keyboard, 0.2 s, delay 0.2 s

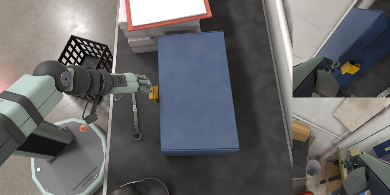R -327 236 -199, 0 100 0, 69 0 -72, 81, tips 13 -10 103, 18 89 104, 3 90 105, -11 90 102. L -116 619 230, 2 100 8, -97 4 -24, 81, tips 13 10 103, 18 -89 104, 3 -90 105, -11 -90 102. Camera 788, -12 94 33, 99 12 0

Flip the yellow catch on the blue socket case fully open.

R> a1 r1 w1 L> a2 f12
